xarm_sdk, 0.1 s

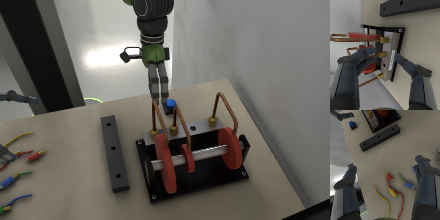R 522 -38 141, 26 63 -73, 87 -48 -11, 126, tips 0 -75 146, 12 74 147, -12 74 147. L 541 283 111, 76 -21 -62, -62 7 -78, 42, tips 0 30 145, 12 -29 147, -12 -29 146. Base. Camera 1001 100 658, -59 26 -76, 40 92 1
right.set_servo_cartesian([522.0, -38.0, 140.9, -171.6, -42.3, 55.2])
right.set_gripper_position(850)
right.move_thumb(0.0, -74.8, 145.6)
right.move_index(11.5, 73.6, 146.7)
right.move_middle(-11.5, 73.6, 146.7)
left.set_servo_cartesian([541.3, 282.7, 110.9, -128.2, -4.7, -102.1])
left.set_gripper_position(280)
left.move_thumb(0.0, 29.7, 145.4)
left.move_index(11.5, -29.0, 146.8)
left.move_middle(-11.5, -28.9, 146.4)
base.move(0.0, 0.0, 0.0)

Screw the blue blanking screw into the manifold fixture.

right.set_servo_cartesian([522.1, -38.2, 140.9, -171.6, -42.4, 55.2])
left.set_servo_cartesian([531.4, 297.5, 107.4, -136.4, 5.0, -124.7])
left.set_gripper_position(283)
left.move_thumb(0.0, 30.1, 145.1)
left.move_index(11.5, -29.4, 146.7)
left.move_middle(-11.5, -28.5, 146.4)
base.move(0.0, -0.1, 0.0)
